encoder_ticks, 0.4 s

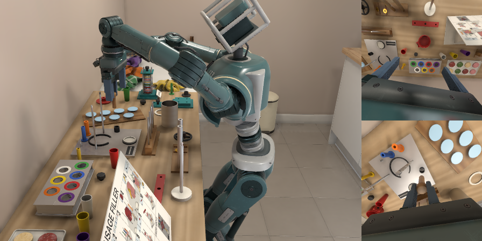R joints 106 7 -105 52 -70 90 47, 583 -59 206, 0 0 -100, -7 -100 0, 24. L joints -21 129 44 92 -52 103 -152, 400 338 389, 0 0 -100, 0 100 0, 110. Torso joints 407. Base. Camera -48 1399 826, 19 -88 -43, -98 -21 1
3249,2127,851,2637,1254,3070,2580,24,1809,3516,2545,3094,1453,3217,321,110,407,0,0,2048

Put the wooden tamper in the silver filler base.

3199,2142,833,2676,1227,3010,2601,0,1809,3516,2545,3095,1453,3217,321,110,407,0,0,2048
